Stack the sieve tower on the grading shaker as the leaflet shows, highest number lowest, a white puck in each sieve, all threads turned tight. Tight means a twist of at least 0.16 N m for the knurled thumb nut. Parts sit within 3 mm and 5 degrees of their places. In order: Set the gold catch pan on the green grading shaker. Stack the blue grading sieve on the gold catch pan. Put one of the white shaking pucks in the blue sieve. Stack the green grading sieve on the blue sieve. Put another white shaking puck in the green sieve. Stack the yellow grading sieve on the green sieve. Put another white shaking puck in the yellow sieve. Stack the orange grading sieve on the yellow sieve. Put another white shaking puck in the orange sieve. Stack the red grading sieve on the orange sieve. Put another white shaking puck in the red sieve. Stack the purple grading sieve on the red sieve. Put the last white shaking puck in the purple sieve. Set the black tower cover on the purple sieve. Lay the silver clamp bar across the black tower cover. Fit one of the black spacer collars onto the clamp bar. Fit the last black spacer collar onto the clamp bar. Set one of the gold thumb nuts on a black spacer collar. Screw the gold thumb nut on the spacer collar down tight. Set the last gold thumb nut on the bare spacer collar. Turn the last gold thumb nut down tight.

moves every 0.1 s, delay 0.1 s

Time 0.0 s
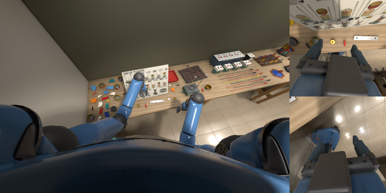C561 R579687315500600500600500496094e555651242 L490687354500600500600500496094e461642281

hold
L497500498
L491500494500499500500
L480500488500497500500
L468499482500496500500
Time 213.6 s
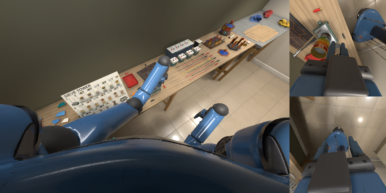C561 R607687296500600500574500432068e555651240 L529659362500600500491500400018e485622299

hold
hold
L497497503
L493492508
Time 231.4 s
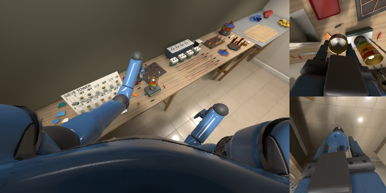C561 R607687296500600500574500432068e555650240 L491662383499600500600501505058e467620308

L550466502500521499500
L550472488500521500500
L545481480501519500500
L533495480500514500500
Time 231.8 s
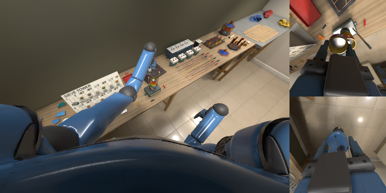C561 R607687296500600500574500432068e555651240 L512651380499600500597501475058e479613310

L520506486500508500500
L509509493500504499500
L502506498
L499505500
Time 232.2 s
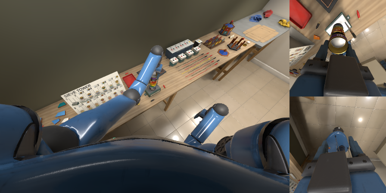C561 R607687296500600500574500432068e555651240 L518653376500600500594500467058e481615308

L499506500
L500505500
L500504500
hold
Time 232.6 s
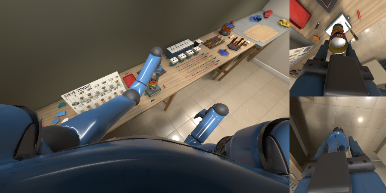C561 R607687296500600500574500432068e555651240 L518656376500600500594500467058e481615308

hold
L500500500
hold
hold
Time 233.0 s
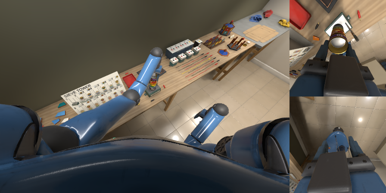C561 R607687296500600500574500432068e555651240 L518656376500600500594500467058e481615307

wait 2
L499500499
L499501499
L499502499
L500503500
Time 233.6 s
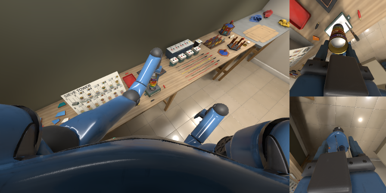C561 R607687296500600500574500432068e555651240 L517657376500600500594500467058e480616307

L500504500
L500503500
L500503499
L500502499
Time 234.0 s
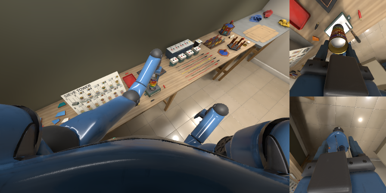C561 R607687296500600500574500432068e555651240 L517659376500600500594500467058e480616307

L500501500
hold
hold
L500500500500500500511
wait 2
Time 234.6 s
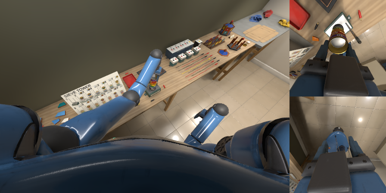C561 R607687296500600500574500432068e555651240 L517659376500600500594500467058e480616307

hold
L500498499
L500493499
L499487500
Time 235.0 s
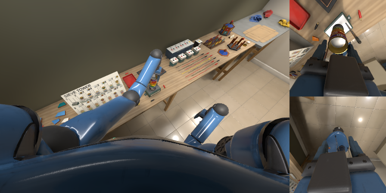C561 R607687296500600500574500432068e555651240 L518659376500600500594500467069e480616307

L497479502
L495473506500501500500
L493469515500503500500
L492468522499504500466
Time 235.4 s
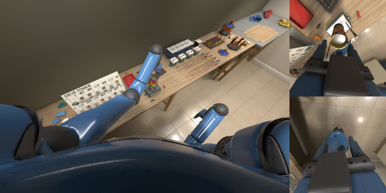C561 R607687296500600500574500432068e555651240 L516649378500600501594500466069e481611311

L497472519
L506477513
L517480510501498500500
L524481510501495500500
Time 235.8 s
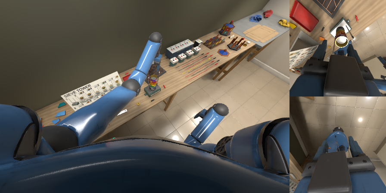C561 R607687296500600500574500432068e555651240 L516638385500600499593500463060e482602316

L520484509
L511487508
L503493505
L500498502500500500500
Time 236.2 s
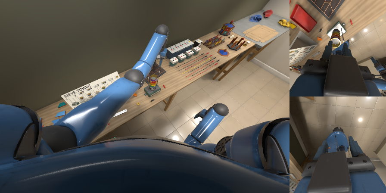C561 R607687296500600500574500432068e554651240 L523631390500600500594500467035e487589321

hold
hold
hold
B498505501
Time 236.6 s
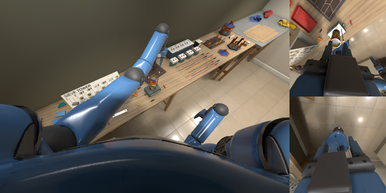C561 R607687296500600500574500432068e555651240 L524631390500600500594500467035e487588321

B493513503
B488523506
B484531508
B481538510
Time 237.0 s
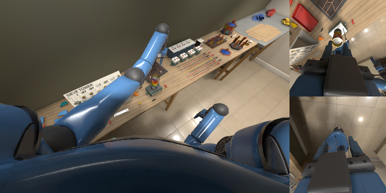C561 R606687296499600499574500432068e551650238 L523631389499600500594501467035e483588319

B478542511
B476545511
B475546511
B476546512
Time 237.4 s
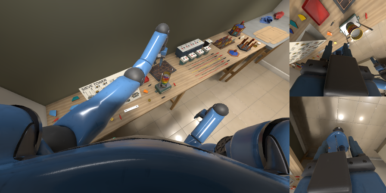C561 R607686296500600500574500432068e552651239 L524631390500600500594500467035e484588319

B477543512
B479539510
B482534508
B487527507
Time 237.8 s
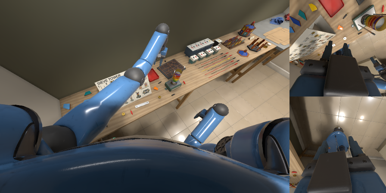C561 R607686296500600500574500432068e556651240 L524631390500600500594500467035e488588321

B491518505
B495508503
hold
hold
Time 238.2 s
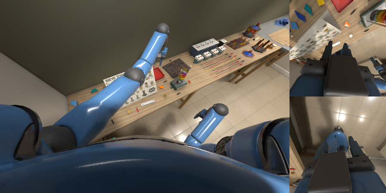C561 R607686297501600500574499432068e556651240 L524631390500600500594500467035e488588321

hold
hold
hold
hold
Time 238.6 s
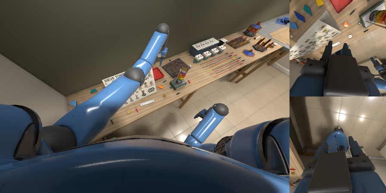C561 R606687296500600500574500432068e554650240 L523631390500600500594500467035e486588320

hold
hold
hold
L494500502501500500500
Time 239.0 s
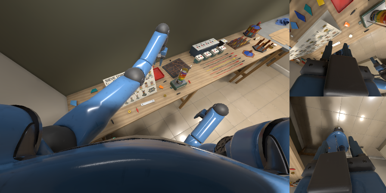C561 R607686296500600500574500432068e555651240 L524631390500600500594500467035e487588321

L483500503503501499500
L468501506505502498500
L455501510507503497500
L444502513507504497500
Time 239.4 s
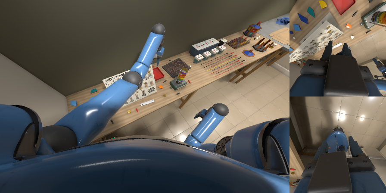C561 R607687296500600500574500432068e555651240 L514631392502600506594500465035e479599319

L439503514507505497500
L438503516506506498500
L438502518504506499500
L438501518503505499500
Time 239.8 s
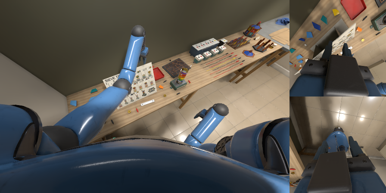C561 R607687296500600500574500432068e555651240 L487632399507599515591500458035e464608320

L437502517503505499500
L437508513502506499500
L438515507501507499500
L440524500499508501500
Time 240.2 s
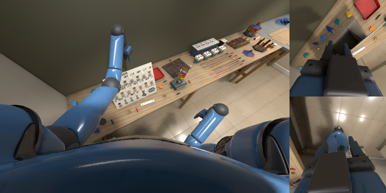C561 R607687296500600500574500432068e555651240 L459635405510598518586500450035e448609321

L443530494498509502500
L447535489497510503500
L450539485496509504500
L455542482498508502500
